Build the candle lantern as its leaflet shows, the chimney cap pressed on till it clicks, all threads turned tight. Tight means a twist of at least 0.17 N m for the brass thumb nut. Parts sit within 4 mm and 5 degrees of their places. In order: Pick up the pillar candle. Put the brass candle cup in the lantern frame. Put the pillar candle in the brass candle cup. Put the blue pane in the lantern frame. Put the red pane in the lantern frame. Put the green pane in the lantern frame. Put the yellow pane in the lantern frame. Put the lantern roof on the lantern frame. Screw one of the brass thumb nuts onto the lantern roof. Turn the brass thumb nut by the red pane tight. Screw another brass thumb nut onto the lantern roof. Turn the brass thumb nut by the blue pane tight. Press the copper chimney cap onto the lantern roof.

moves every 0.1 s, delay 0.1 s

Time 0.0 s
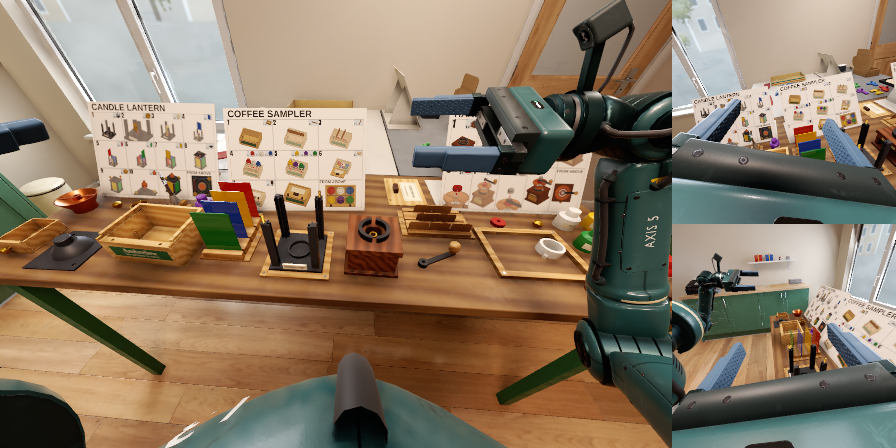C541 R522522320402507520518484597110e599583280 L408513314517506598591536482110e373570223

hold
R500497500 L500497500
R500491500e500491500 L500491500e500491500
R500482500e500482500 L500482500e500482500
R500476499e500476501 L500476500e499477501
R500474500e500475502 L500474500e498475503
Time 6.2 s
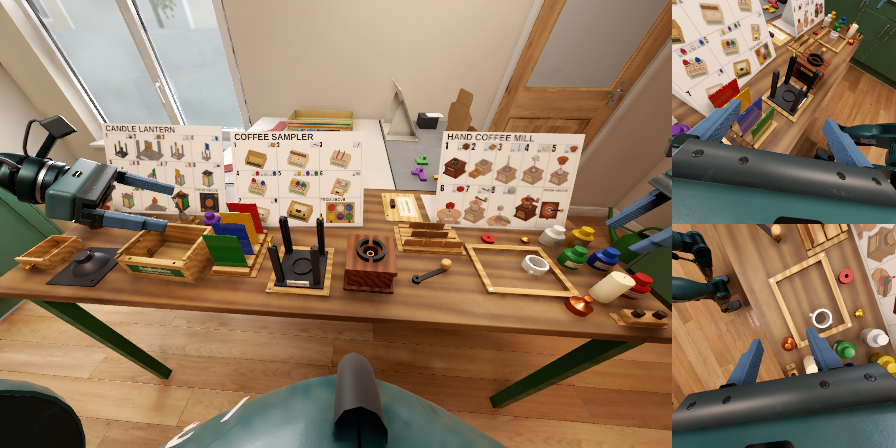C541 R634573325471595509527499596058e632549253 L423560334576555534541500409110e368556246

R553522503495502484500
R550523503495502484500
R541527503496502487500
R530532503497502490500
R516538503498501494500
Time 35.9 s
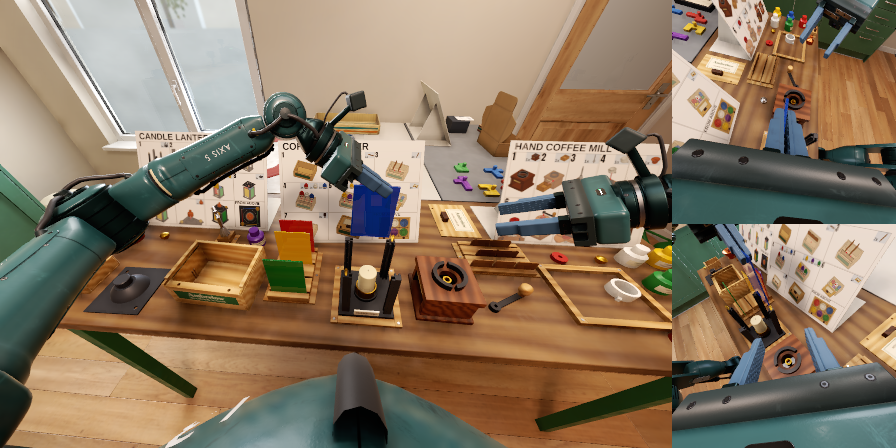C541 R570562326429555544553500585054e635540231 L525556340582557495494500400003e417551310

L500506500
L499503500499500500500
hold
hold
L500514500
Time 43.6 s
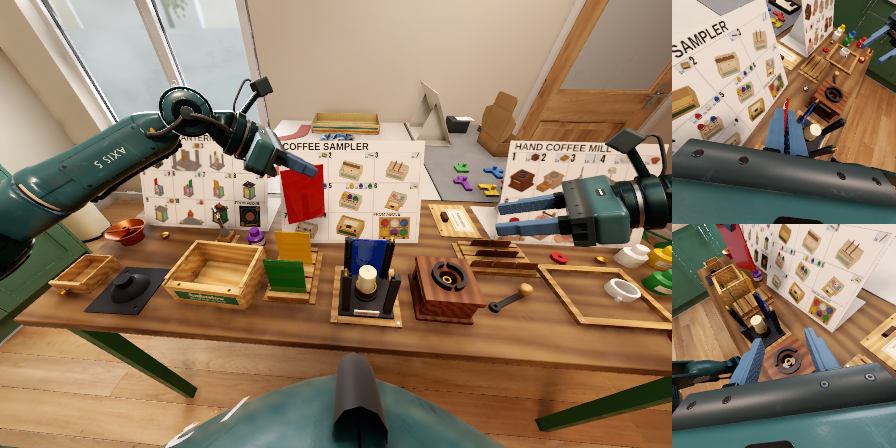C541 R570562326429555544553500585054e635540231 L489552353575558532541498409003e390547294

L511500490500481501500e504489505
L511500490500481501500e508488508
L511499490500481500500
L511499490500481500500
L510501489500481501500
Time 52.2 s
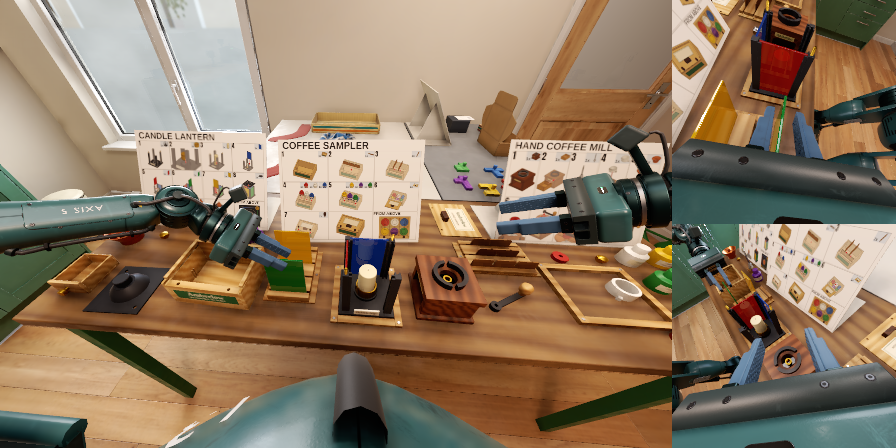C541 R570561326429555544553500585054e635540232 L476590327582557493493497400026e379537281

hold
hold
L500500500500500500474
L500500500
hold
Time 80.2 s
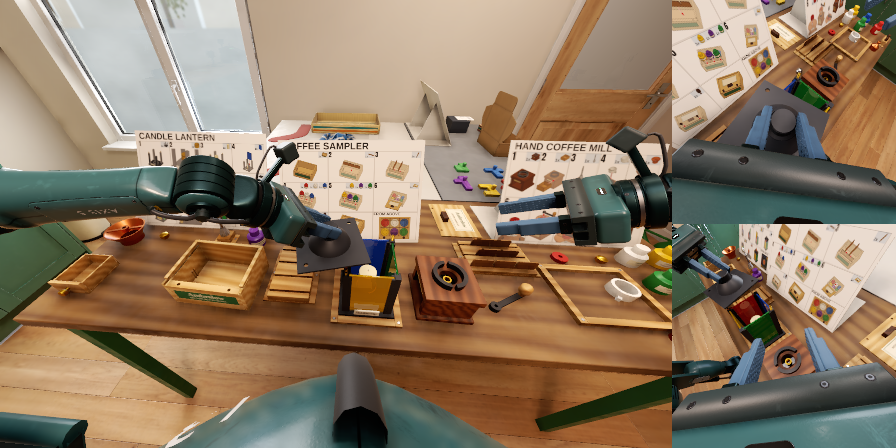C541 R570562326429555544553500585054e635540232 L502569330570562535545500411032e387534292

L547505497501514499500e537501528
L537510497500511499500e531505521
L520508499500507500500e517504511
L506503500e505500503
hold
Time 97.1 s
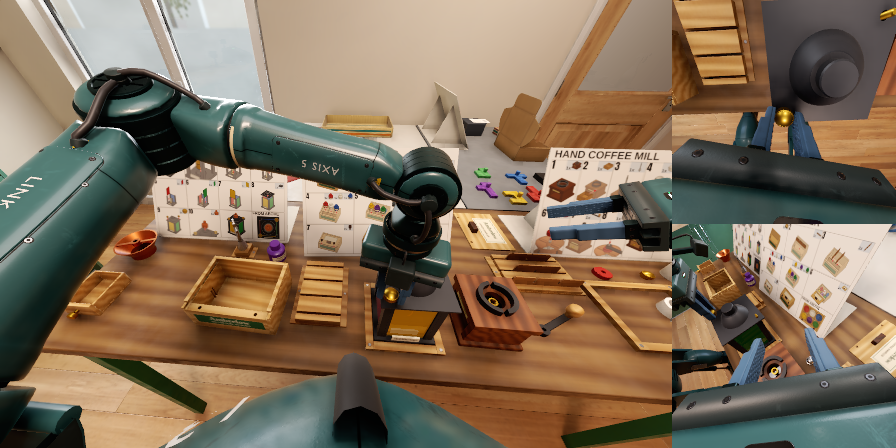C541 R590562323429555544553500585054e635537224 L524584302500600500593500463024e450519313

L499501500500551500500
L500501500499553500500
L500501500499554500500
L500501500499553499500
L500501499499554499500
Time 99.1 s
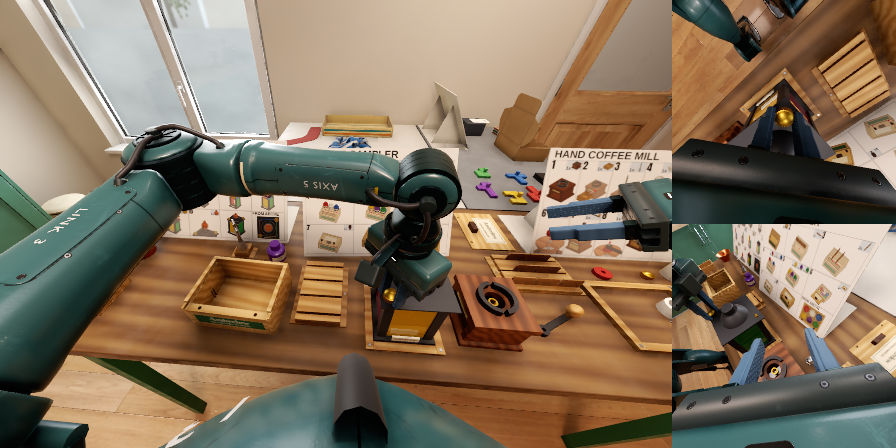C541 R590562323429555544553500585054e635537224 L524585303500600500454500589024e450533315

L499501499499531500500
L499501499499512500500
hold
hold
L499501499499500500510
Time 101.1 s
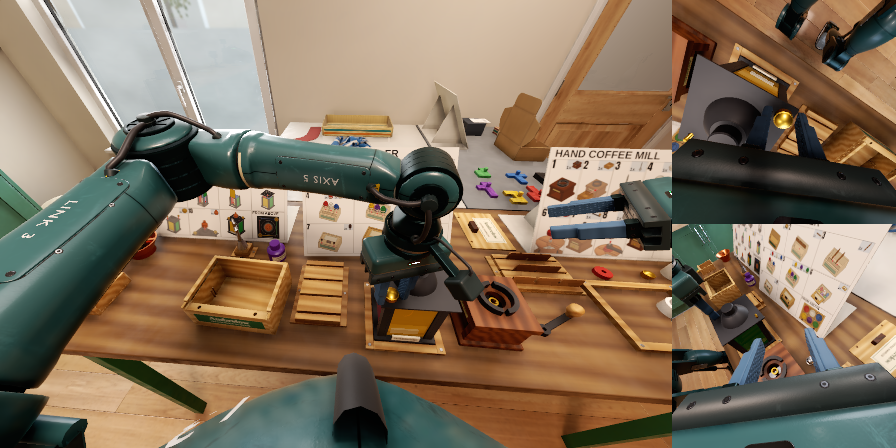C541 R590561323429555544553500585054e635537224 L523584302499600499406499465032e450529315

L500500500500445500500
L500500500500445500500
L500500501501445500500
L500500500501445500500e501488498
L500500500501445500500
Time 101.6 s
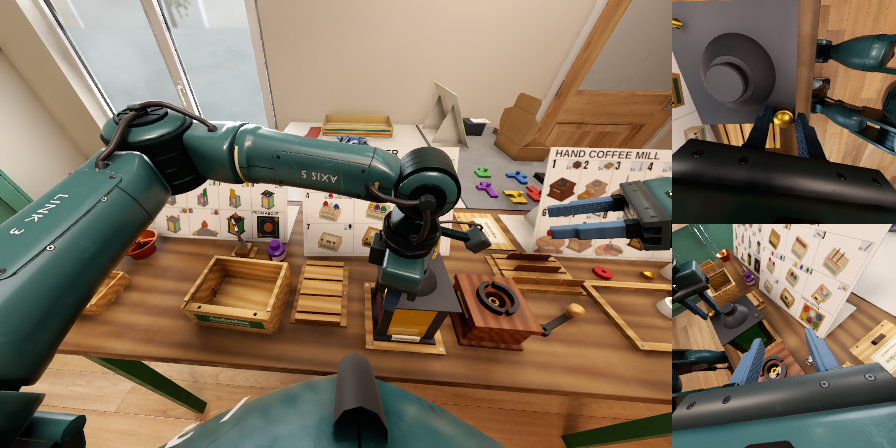C541 R590561323429555544553500585054e635537224 L523584302500600500480500402032e449526314

L500500500500446500500
L499500500500446500500
L500499501501445500500
L500500500501445501500
L500500500500445501500
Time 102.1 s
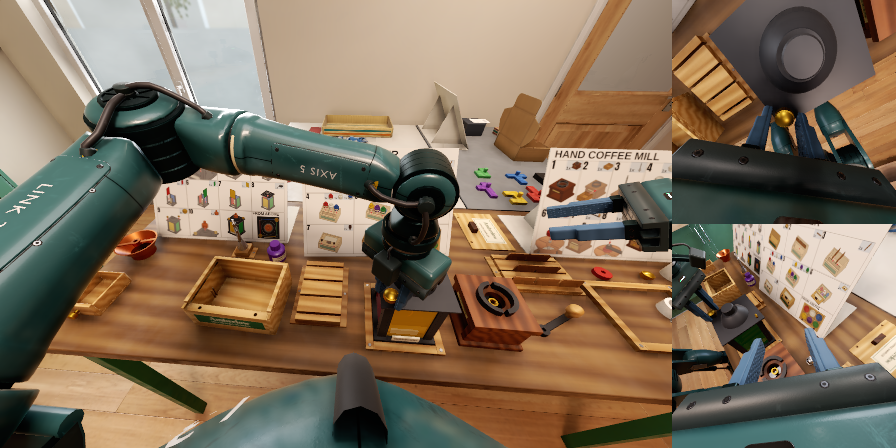C541 R590562323429555544553500585054e635537224 L523585302500600500572500431032e449522313

L500500500500445500500
L500500500501445500500
L500500500501445500500
L500500500500445500500
L499500500500445501500e503486495
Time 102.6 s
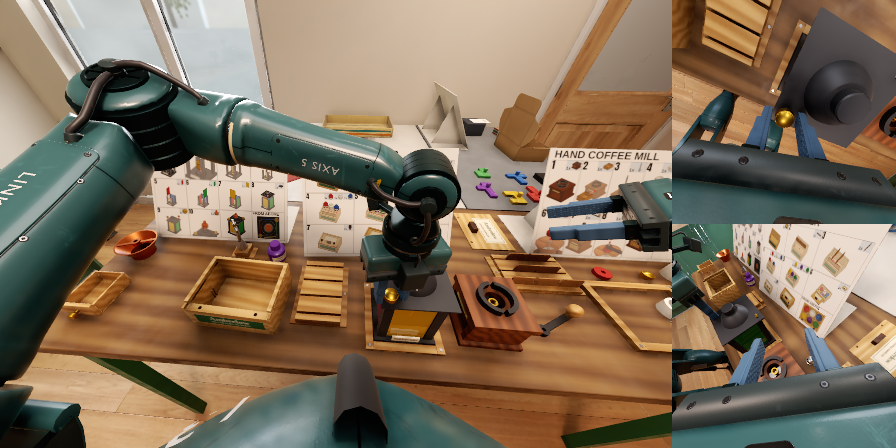C541 R590562323429555544553500585054e635537224 L523585302500600500597500524032e450517312

L500500500500445501500
L500500500501449500500
L500500500501468500500
L500500500500489500500
L500500500500498500500
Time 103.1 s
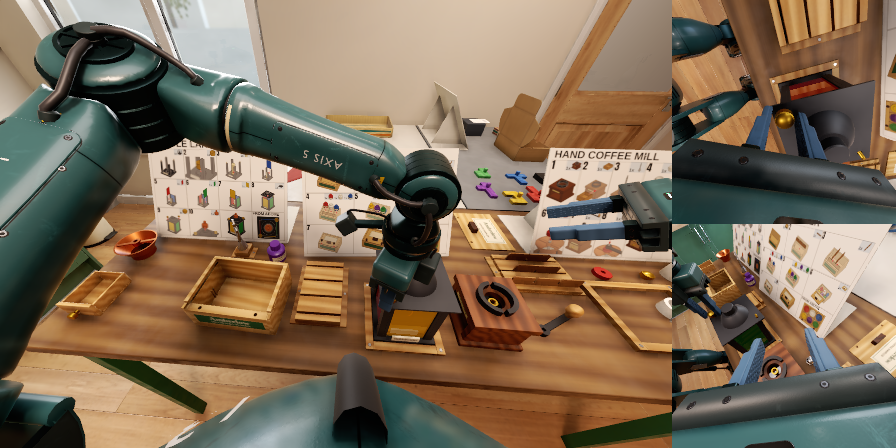C541 R590562323429555544553500585054e635537224 L523585302499600500552500586032e451511310

hold
hold
L500500501500500500468
hold
L500500500
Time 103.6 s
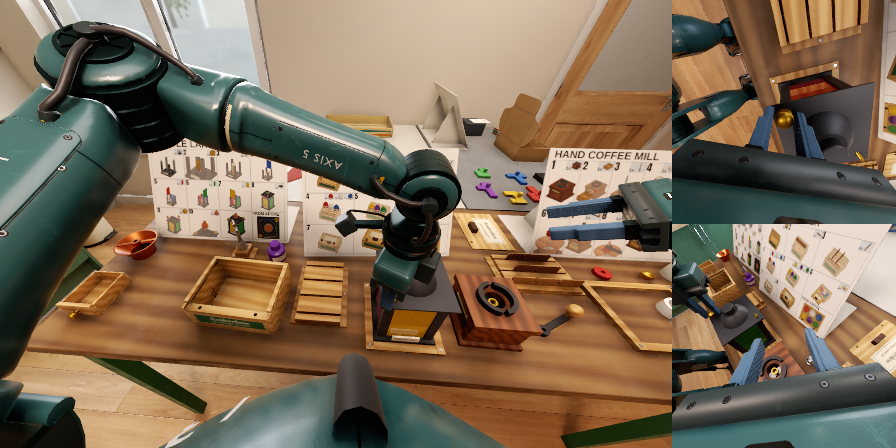C541 R590562323429555544553500585054e635537224 L523585302499600500551500586025e451511310

hold
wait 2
L500500500499523500500
L500500499499545500500
L500500499499553500500
L500500499499554500500
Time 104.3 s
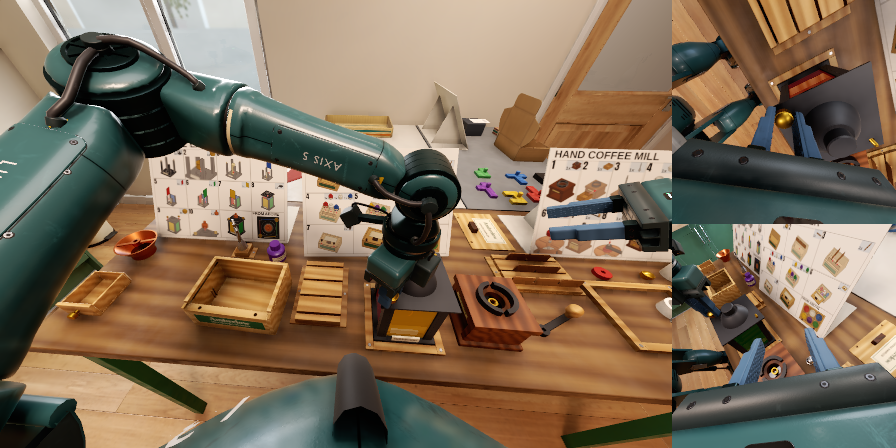C541 R590562323429555544553500585054e635537224 L523585302499600500575500566024e451513311

L500500499499555500500
L499500499499555500500
L499500499499555500500
L499500498499555500500
L499500498499554500500
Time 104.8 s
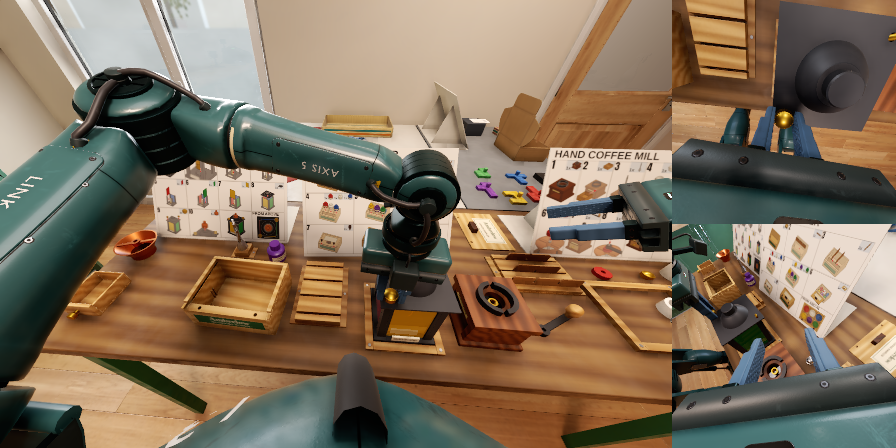C541 R590562323429555544553500585054e635537224 L523585303500600501596500472024e450519313

L499500498498555500500
L499500499498555501500
L499500499499555500500
L499500499499555500500
L499500499499554500500
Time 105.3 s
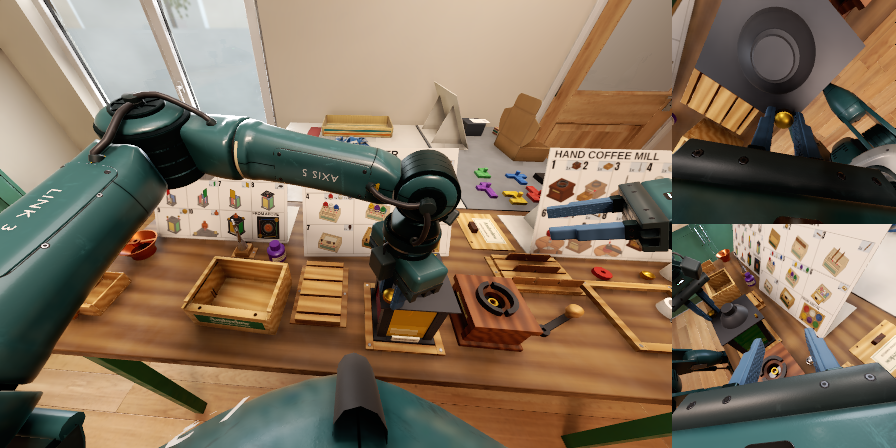C541 R590562323429555544553500585054e635537224 L524585302500600500528500404024e449524314

L499500499499555500500
L499500499499554500500
L499500499498555500500
L499500500498555501500
L499500500499555501500
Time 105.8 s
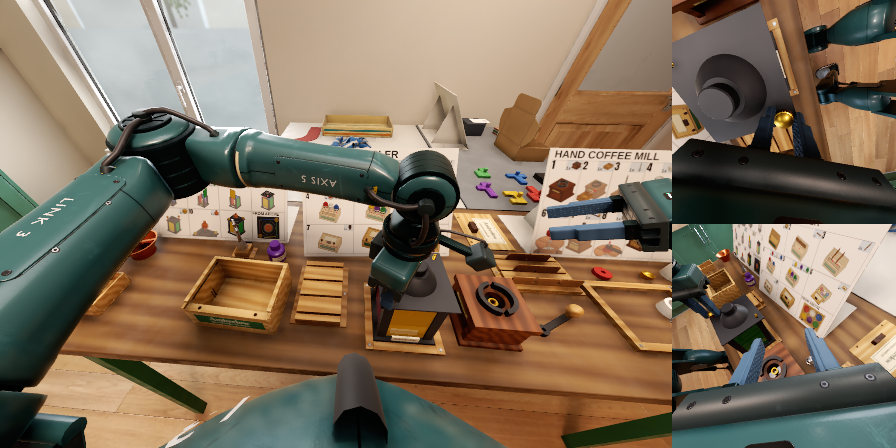C541 R590562323429555544553500585054e635537224 L524585302500600500434500425024e449529315

L499500500499554500500
L499500500499555500500e501502500
L500500500499555500500
L500500500499554500500
L500500500499555500500
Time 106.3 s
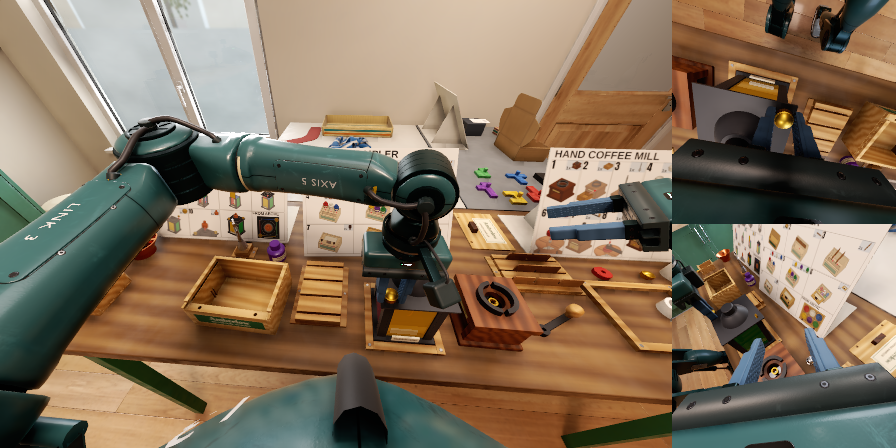C541 R590562323429555544553500585054e635537224 L523585302500600499401500515024e449531315

L500500500500555500500
L500500500500554500500
L501500500499555500500
L501500500499551500500
L501500499499532500500
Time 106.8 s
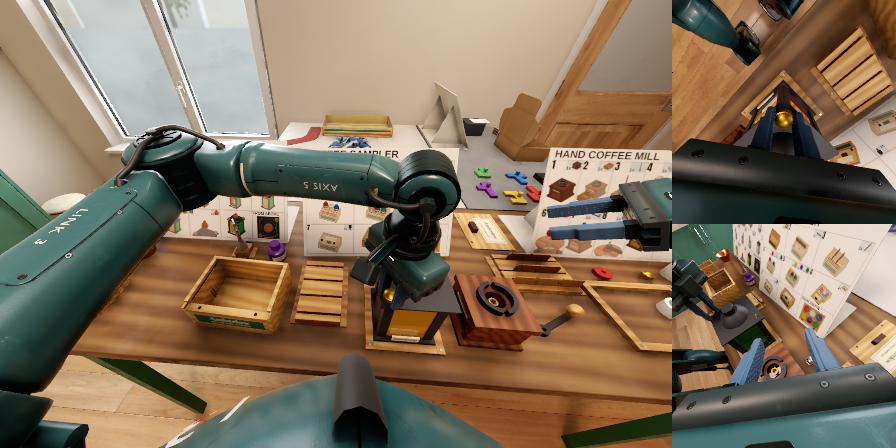C541 R590562323429555544553500585054e635537224 L523585302499600500460500592024e450534315

hold
L501500499499502499500
hold
hold
L501500499499500500510
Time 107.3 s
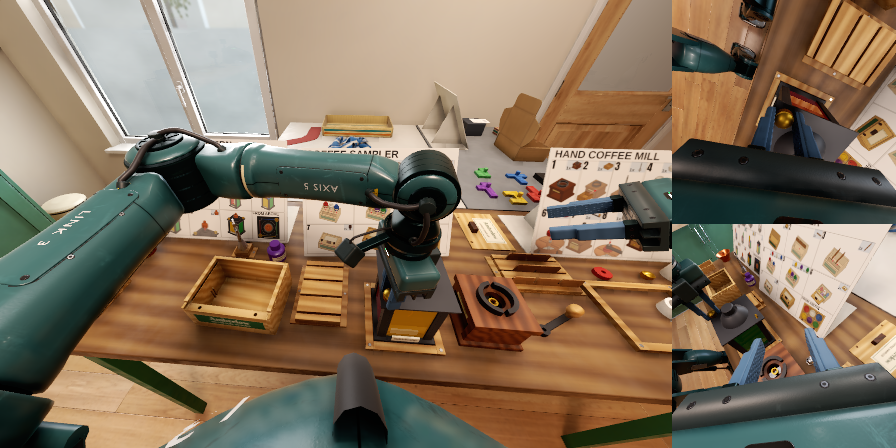C541 R590562323429555544553500585054e635537224 L523585302499600500487500599024e450534315

L501500499499500500508
hold
hold
L500500500500496500500
L500500500500478500500
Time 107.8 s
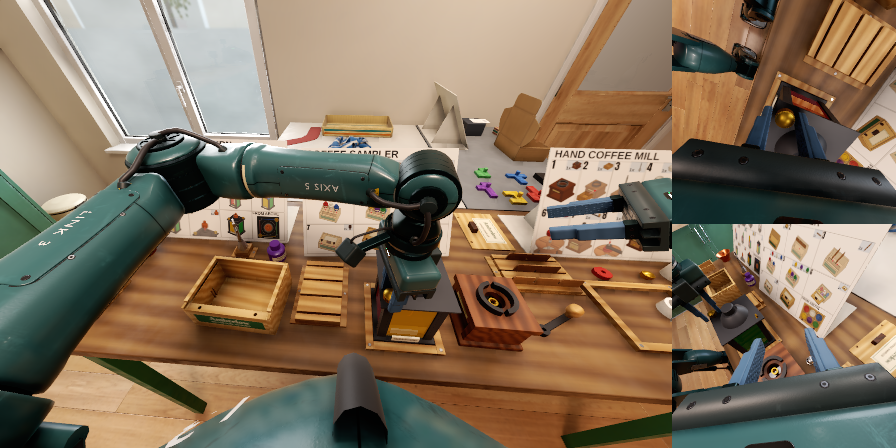C541 R590562323429555544553500585054e635537224 L523585302499600499487501599032e450534315

L500500500501457500500
L500500500501447500500
L500500500501446500500
L500500500500446500500
L500500500500446500500e500491499
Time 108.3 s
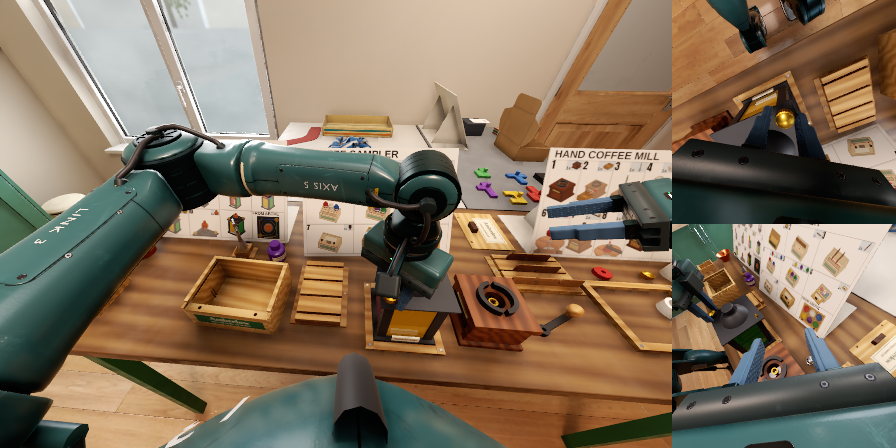C541 R590562323429555544553500585054e635537224 L523585302499600500419500559032e450533315

L499500501501445501500
L500499500501445501500
L500500500500446500500
L500500500500446500500
L500500500501446500500
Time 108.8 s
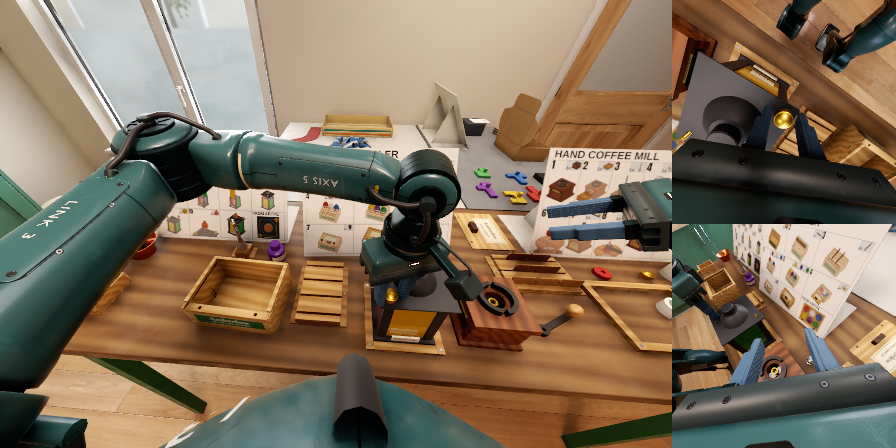C541 R590562323429555544553500585054e635537224 L523585302499600499407499463032e450529315

L500500500501446500500
L500500500501446500500
L500500500500445500500
L500500500500445500500
L500500501501446501500
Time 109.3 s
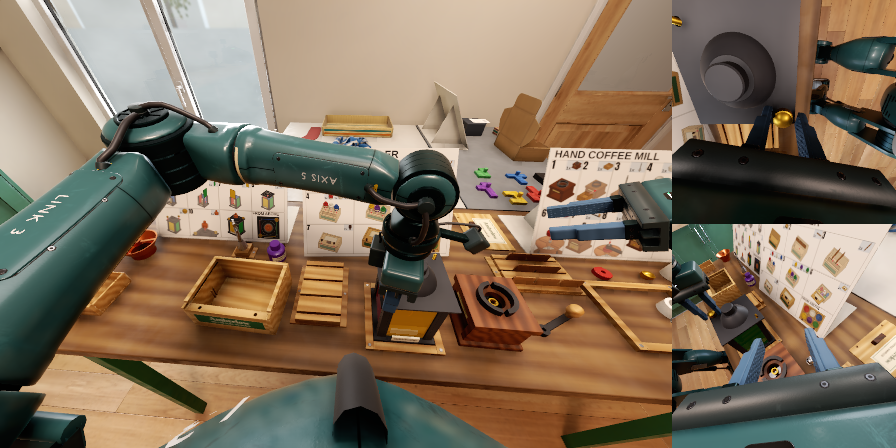C541 R590562323429555544553500585054e635537224 L523585302500600499481499402032e449527314

L500499500501446501500
L500500500501445500500
L500500500501445500500
L500500500500445500500e501488497
L500500500500446500500
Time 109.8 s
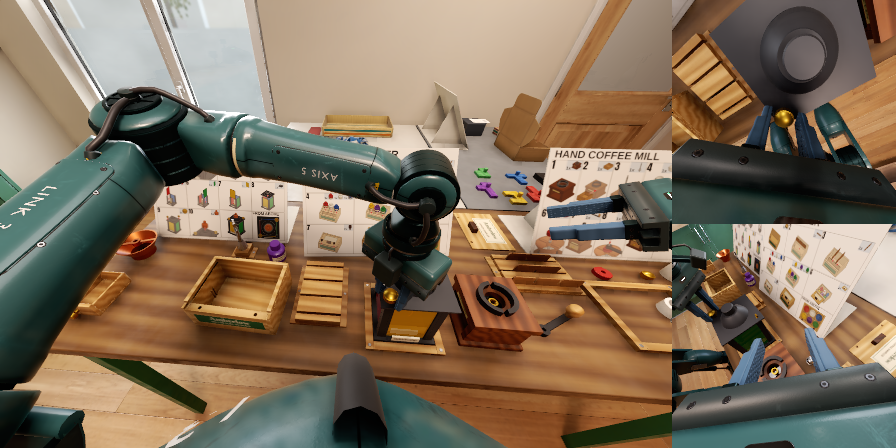C541 R590562323429555544553500585054e635537224 L523585302500600500573500431032e450523314

L499500500501445500500
L499500500501445501500
L500500500500446501500
L501500500500446500500
L500500500501446500500
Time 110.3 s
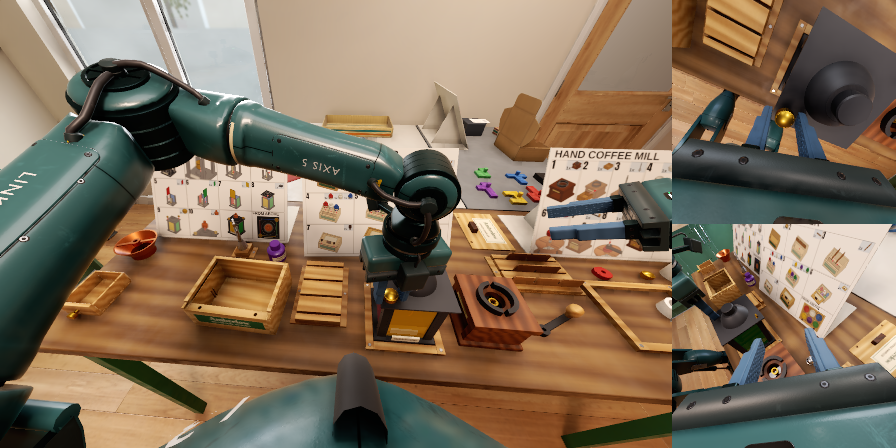C541 R590562323429555544553500585054e635537224 L523585302499600500597501524032e450517312

L500499500501446500500
L500499500500449500500
L500500500500468500500
L500501501500488500500
L500501500500498500500
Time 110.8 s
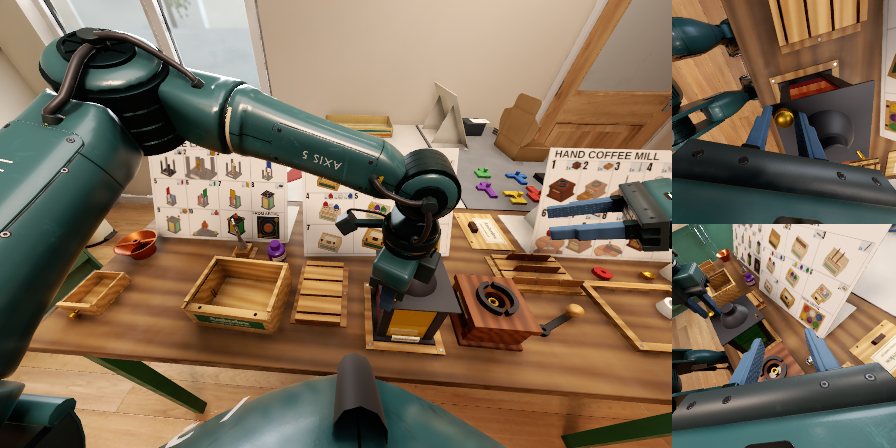C541 R590562323429555544553500585054e635537224 L523585302499600500552500586032e451512310

hold
hold
L500500500500500500468
hold
hold
hold
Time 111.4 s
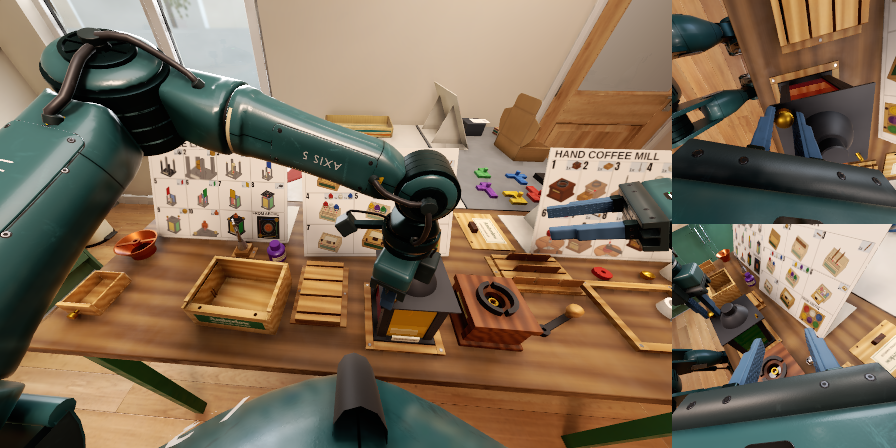C541 R590562323429555544553500585054e635537224 L523585302499600500551500586024e451512310

hold
hold
L500500500500523500500
L500500500499545500500
L500500500499554500500
L500500499499554500500
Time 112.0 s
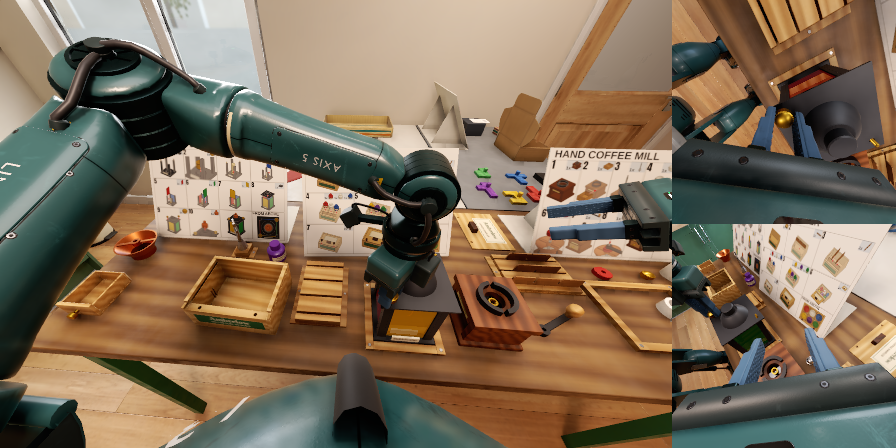C541 R590562323429555544553500585054e635537224 L523585302499600500576500565024e451514311

L500500499499555500500
L500500499499554500500
L500500499499555500500
L500500499499555500500
L499500499499555500500
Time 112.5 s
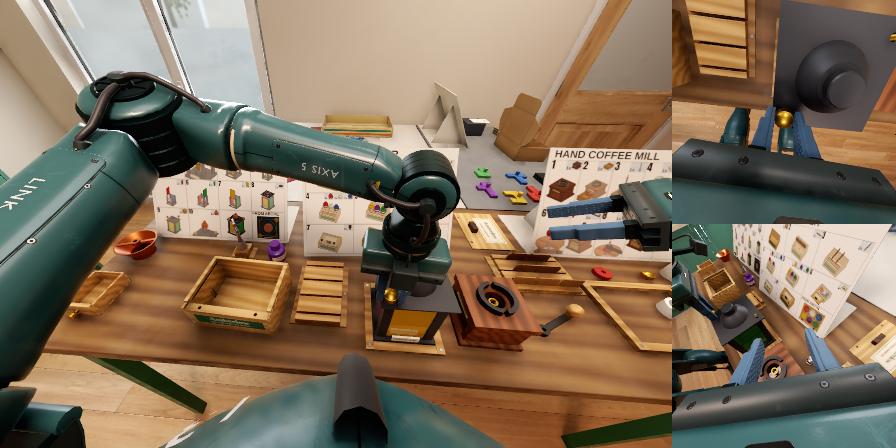C541 R590562323429555544553500585054e635537224 L523585302500600500596500472024e450520313

L499500499499555500500
L499500499499554500500
L499500499499554500500
L499500499499555500500
L499500499499554500500e499505501
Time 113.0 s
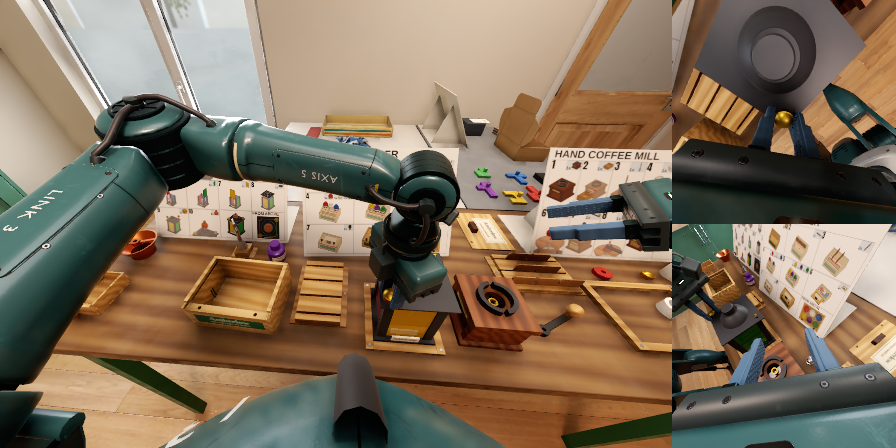C541 R590562323429555544553500585054e635537224 L523585302500600500528500404024e449525314

L499500499498555500500
L499500499498554500500
L499500499499554500500
L499500499499554500500
L499500499499555500500
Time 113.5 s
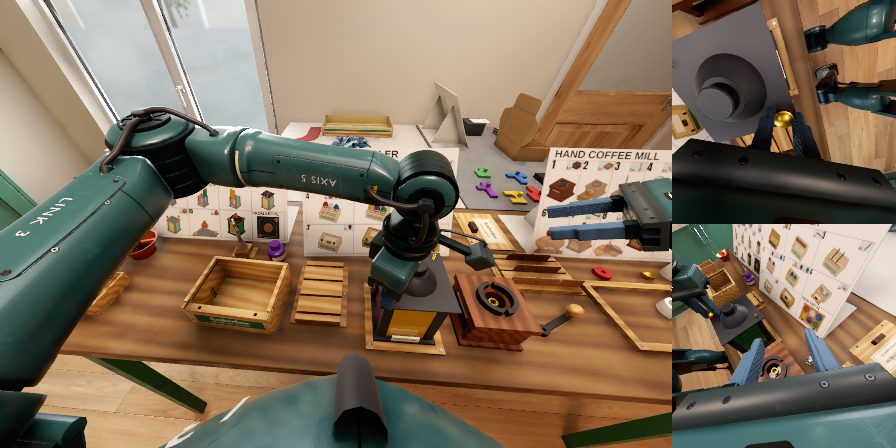C541 R590562323429555544553500585054e635537224 L523585302500600500434500424024e449528315

L500500499499555500500
L500500499499555501500
L500500499499555501500
L500500499499554500500
L500500499499555500500
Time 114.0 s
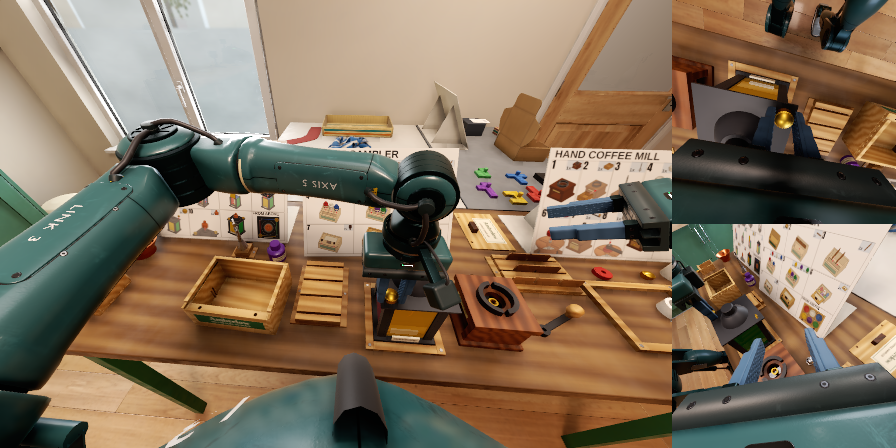C541 R590562323429555544553500585054e635537224 L523585302500600500401500515024e449532315

L500500499499555500500
L500500499499555500500
L500500499499555500500
L500500499499551500500
L500500499499532500500
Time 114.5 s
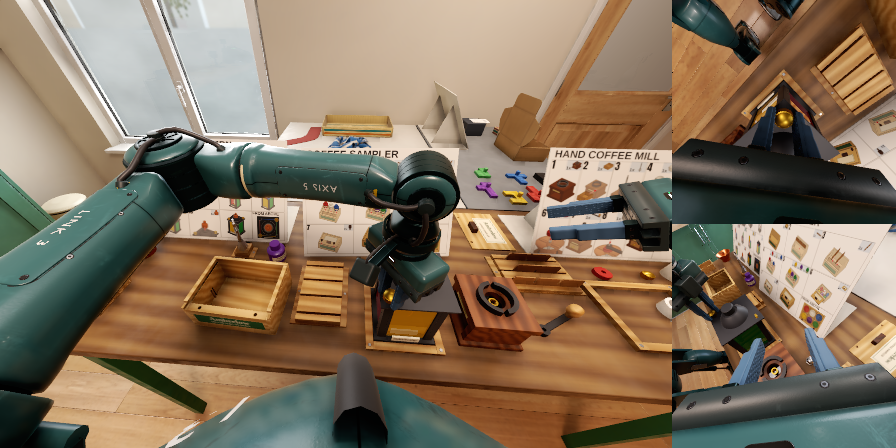C541 R590562323429555544553500585054e635537224 L523585302499600500460500592024e450534315

L500500499499512500500
hold
hold
L500500499499500500510
L500500499499500500509
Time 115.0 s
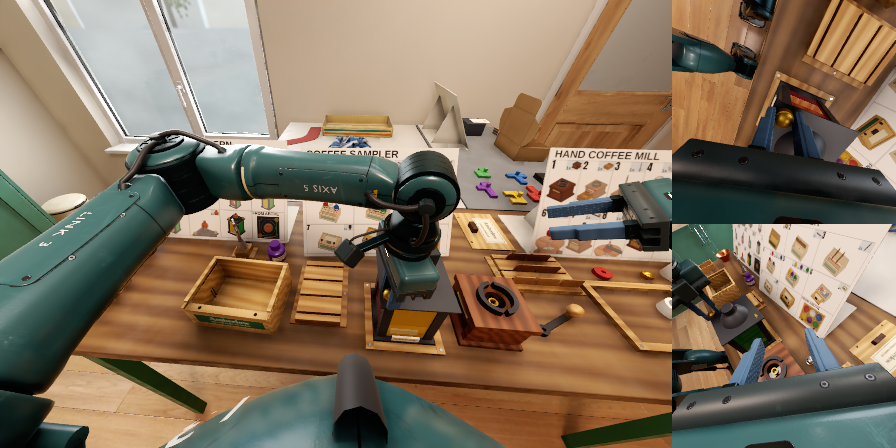C541 R590562323429555544553500585054e635537224 L523585302499600500488500599024e450535315

hold
hold
L500500500500496500500
L500500500500477500500
L500500500501457500500
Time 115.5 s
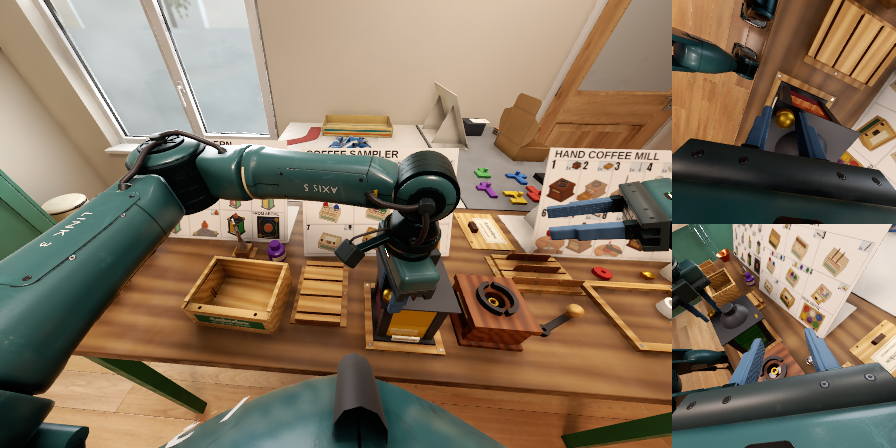C541 R590562323429555544553500585054e635537224 L523585302499600499486501599033e450535315

L500500501501448501500e501491499
L501500500500446500500
L501499500500446500500
L500500500501445500500
L500500500501445500500
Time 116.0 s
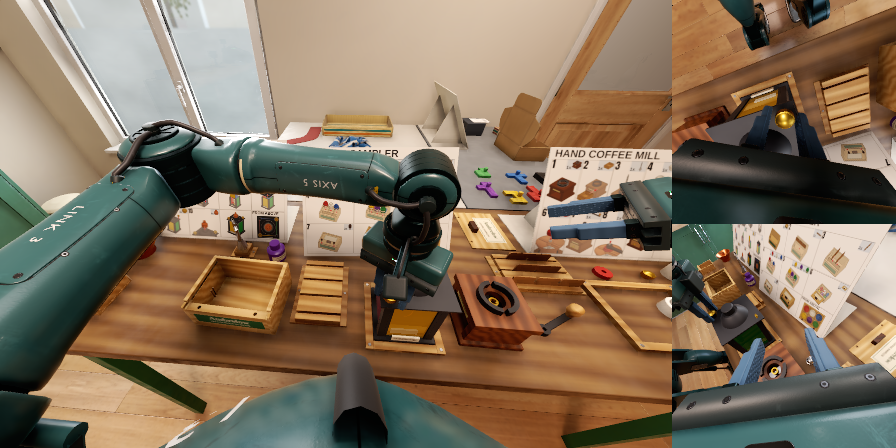C541 R590561323429555544553500585054e635537224 L523585302499600499414500551033e450532315

L500500500500446500500
L499500500500446500500
L500500500500446501500
L500500500501445501500
L500500500501446500500
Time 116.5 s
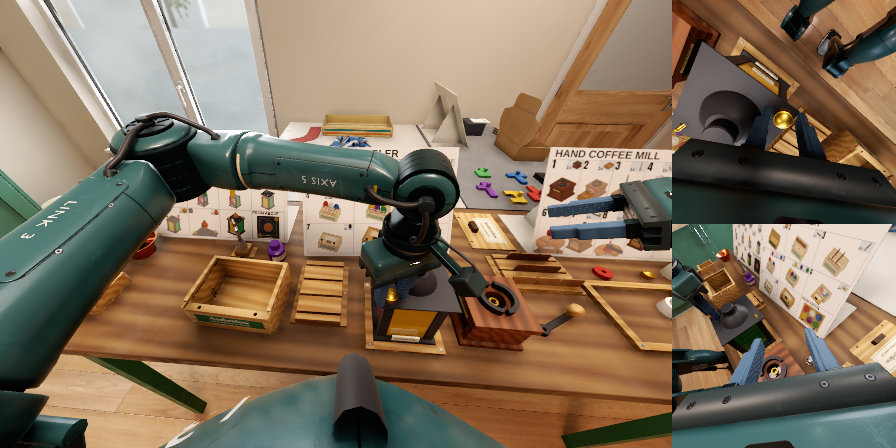C541 R590561323429555544553500585054e635537224 L523585302499600499411499454033e449529315

L500500500501445500500
L500500501500445500500
L500500500500446500500
L500500500501445500500
L500499500501445501500e501488498
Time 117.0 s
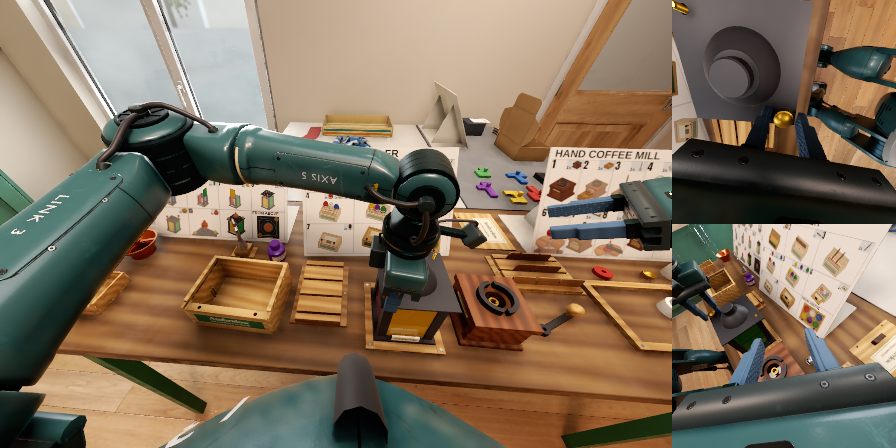C541 R590561323429555544553500585054e635537224 L523585302500600499490499400033e449526314

L500499500501445500500
L500500500501445500500
L500500500500445500500
L500500500500445500500
L500500500500445500500
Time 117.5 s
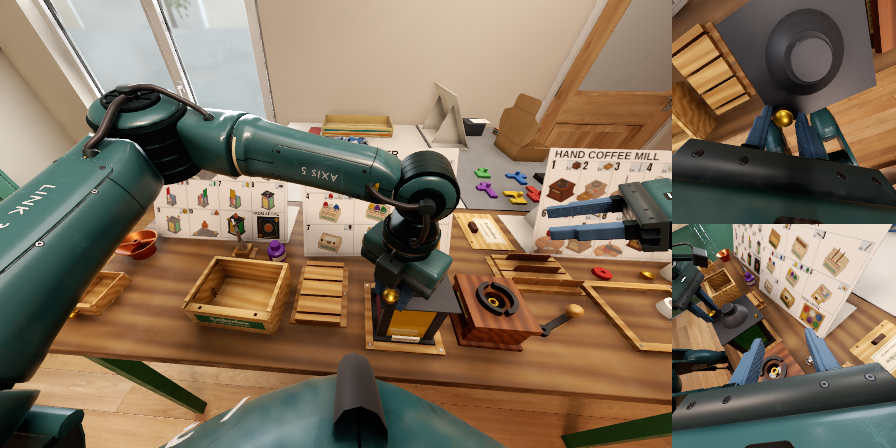C541 R590562323429555544553500585054e635537224 L523585302500600500579500439033e450522313

L500500500501446501500
L499500501501446501500
L500500500500445500500
L500500500500445500500
L500500500501446501500e503485495
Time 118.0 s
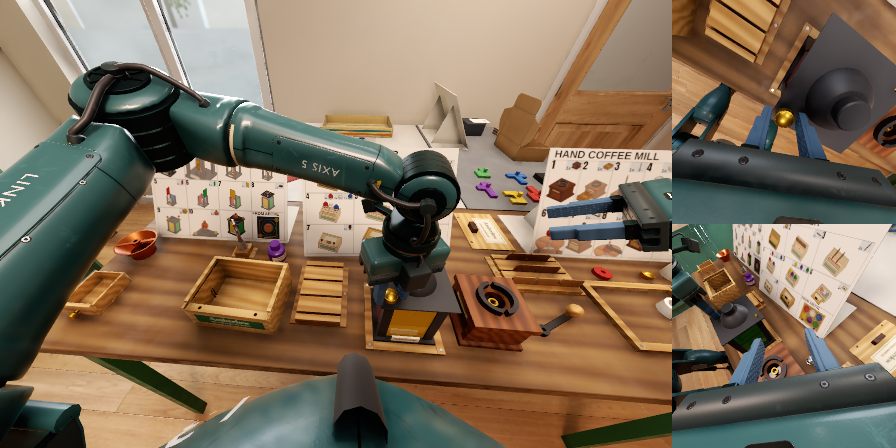C541 R590562323429555544553500585054e635537224 L523585302500600500594500534033e450517312

L500500500501449500500
L500500500500467500500
hold
L500501500500498500500
hold
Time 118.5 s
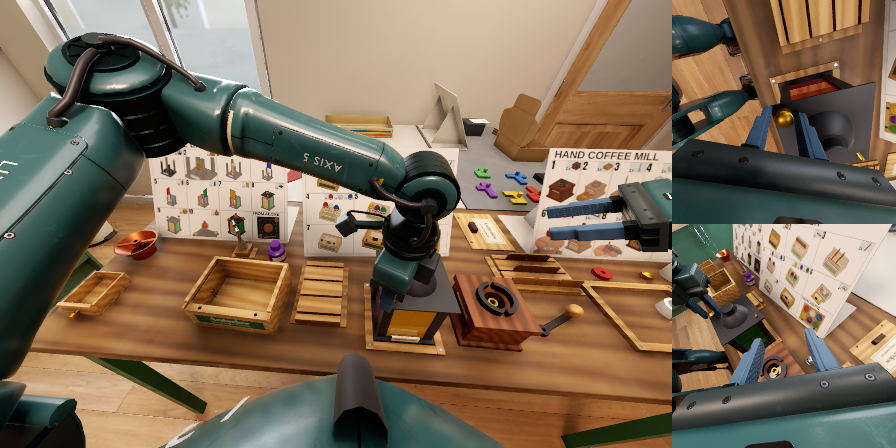C541 R590562323429555544553500585054e635537224 L523585302499600500551501586033e451512310

L500500500500500500467
hold
hold
hold
hold
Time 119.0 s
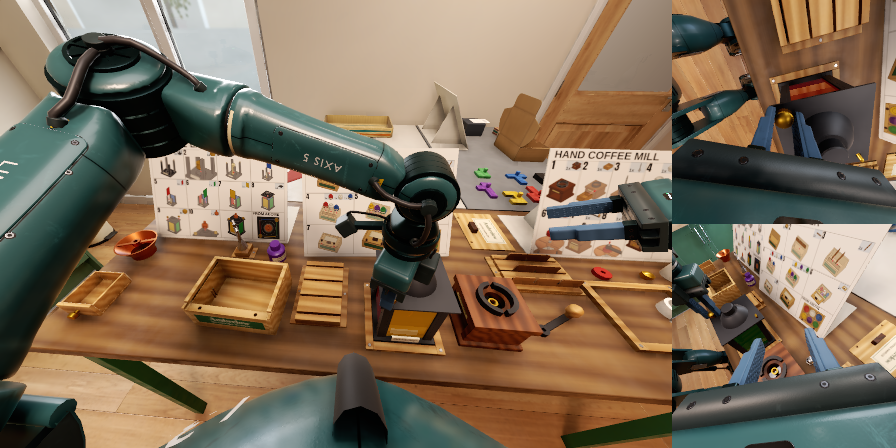C541 R590562323429555544553500585054e635537224 L523586302499600500551501586024e451512310

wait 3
L500500500500522500500
L500500500500544500500
L500500500499554500500
L500500499499554500500
L500500499499554500500
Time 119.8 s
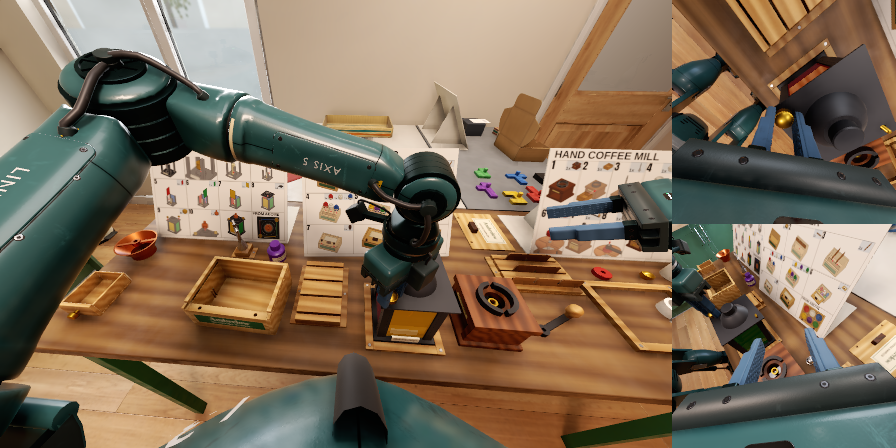C541 R590562323429555544553500585054e635537224 L523586302499600500586501551023e451516312

L500500499499553500500
L500500499499554500500
L500500499499554500500
L500500499499554500500
L499500499498554500500
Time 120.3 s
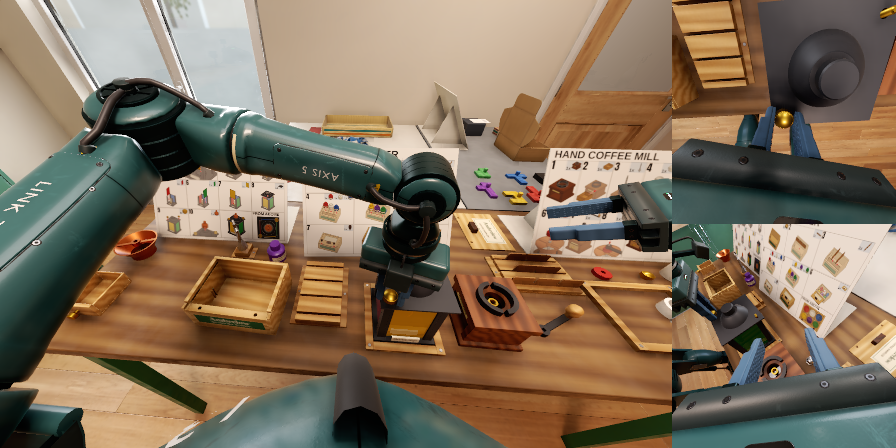C541 R590562323429555544553500585054e635537224 L524586302500600501590501456023e450521313

L499500499498554500500
L499500499499554500500
L499500499499554500500
L499500499499554500500
L499500499498553500500
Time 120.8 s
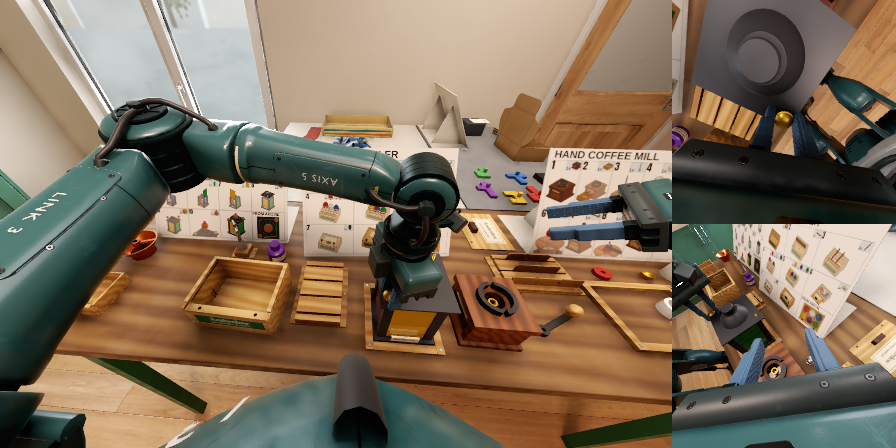C541 R590562323429555544553500585054e635537224 L523586302500600501512501401023e449526314

L499500499498553500500
L499500499498554500500
L499500499499554500500
L499500499499554500500
L500500499499550500500
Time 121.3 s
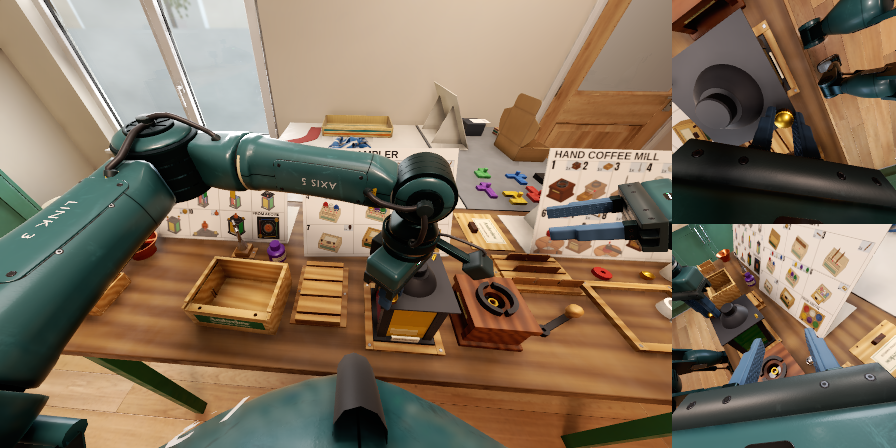C541 R590562323429555544553500585054e635537224 L523586302500600500423500436023e449530315

L500500500499532501500
L500500500499513501500
hold
L500500500500502500500
L500500500500502500512
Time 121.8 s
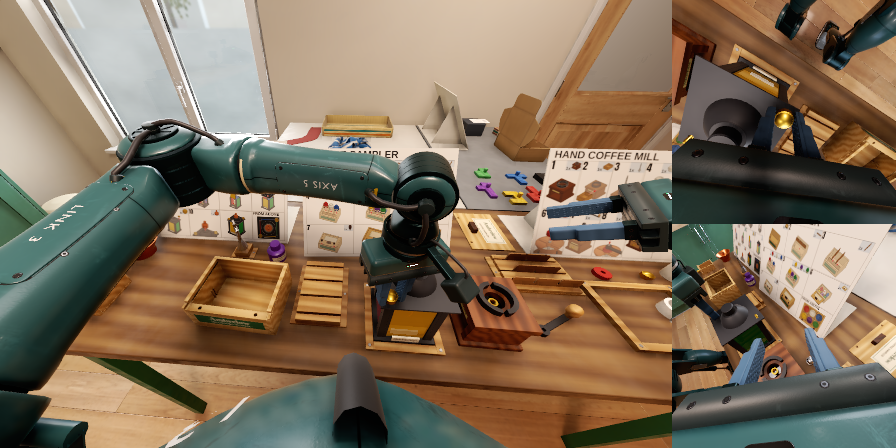C541 R590562323429555544553500585054e635537224 L523586302499600499403499477024e449531315

hold
hold
L500500500500500500500
R502500501499501500490 L499497500
R511502505495506497500 L497483500500499500500
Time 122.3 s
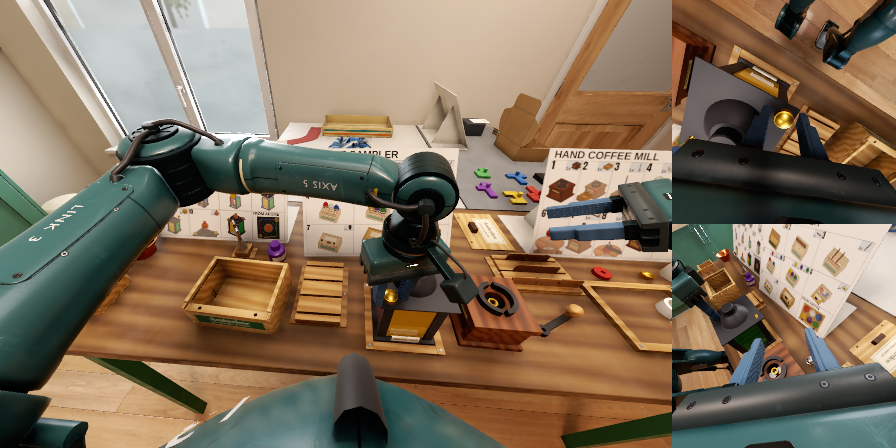C541 R590562323429555544553500585054e635537224 L523586302500600499402499478036e449531315

R521504509490510495500 L494470502499497499500
R526505511488513494500 L489470503497494497500
R527505512487514494500 L482479505495490496500
R527505512488513493500 L475488506494487496500e465499499
R527504512488513493500 L471494507493485495500e459503497
